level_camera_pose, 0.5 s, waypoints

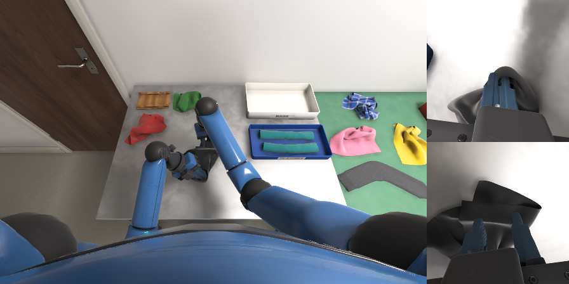R -23 719 416, 0 100 1, 96 0 27, 36. L -44 711 259, 58 82 -2, -76 53 -37, 3. Base. Head 0 60. Camera 785, 0 87 50, 100 0 0
R494680354500600501596500527036 L489678315558582498424553463003 B500500500 E500500

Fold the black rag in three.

R493680355500600501586500550023 L489678315558582498424553463000
